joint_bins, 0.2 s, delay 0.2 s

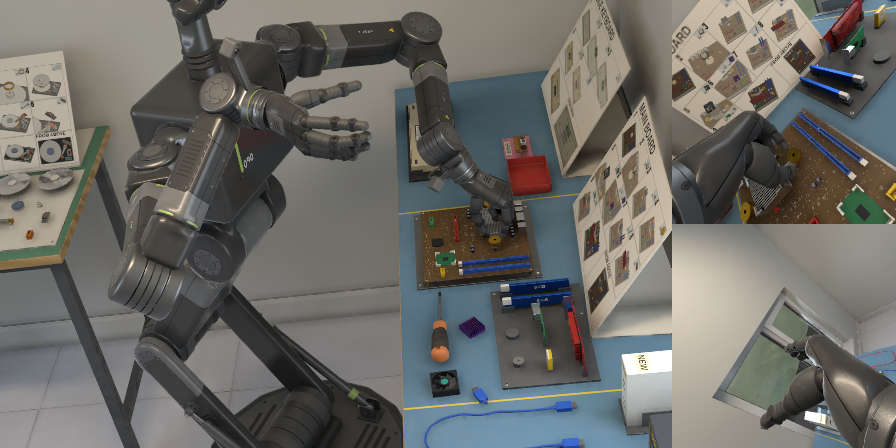R joints 93 62 -43 129 -140 89 -32, 456 -266 651, 87 49 1, 49 -87 -5, 96, tips 15 -12 123, 21 106 124, 4 106 125, -13 107 122, -28 104 102. L joints 68 52 -96 113 30 -65 83, 456 211 65, -1 -1 -100, -100 -10 1, 15, tips 10 -22 125, 15 -62 126, 6 -43 74, -10 -40 66, -21 -39 59. Torso joints 354. Base. Camera 1123 -1439 1435, -43 68 -59, 89 43 -16

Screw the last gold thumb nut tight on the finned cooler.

128 128 128 128 128 128 128 255 128 128 128 128 128 128 128 128 128 128 128 128 128 128 128 128 128 128 128 128 128 128 54 129 129 128 128 126 128 128 128 128 128 128 128 128 128 128 128 128 128 128
